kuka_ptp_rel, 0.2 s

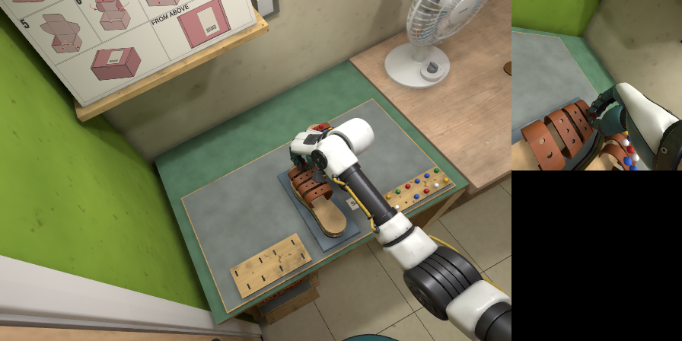R joints 49 4 58 18 -69 -22, 685 -232 120, 6 2 -100, 95 32 6, 5, tips 16 35 124, 24 55 126, 7 56 125, -10 42 59, -22 41 53. Torso joints 451. Base. Camera 338 22 896, 47 -16 -87, -58 -79 -17

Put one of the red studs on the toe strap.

PTP_REL {A1 0.09, A2 -0.11, A3 -0.45, A4 -0.07, A5 0.36, A6 -0.06}
GRIP(0.0)
SET_ring({ring_x 0.0, ring_y 1.0, ring_z -1.2})
